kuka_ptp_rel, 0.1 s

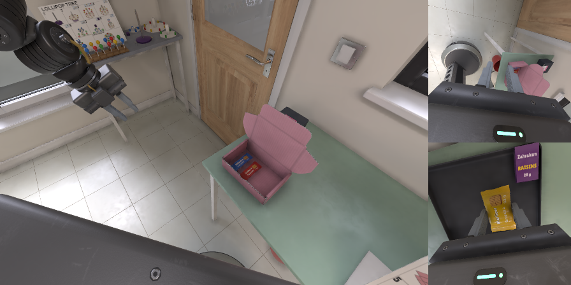R joints 87 99 -121 79 -43 2 -70, 260 -787 915, 20 -15 -97, -60 -80 0, 51. L joints 122 70 -106 132 -72 12 24, 432 348 1169, 25 -26 -93, 71 -61 36, 30. Torso joints 846. Base. Camera 123 18 1533, 58 15 -80, 25 -97 0

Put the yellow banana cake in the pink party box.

R: PTP_REL {A1 0.11, A2 -0.03, A3 2.04, A4 4.80, A5 -2.47, A6 -2.92, A7 3.87}
R: GRIP(46.1)
L: PTP_REL {A1 -0.08, A2 -0.23, A3 -0.02, A4 -0.17, A5 0.06, A6 -0.03, A7 0.04}
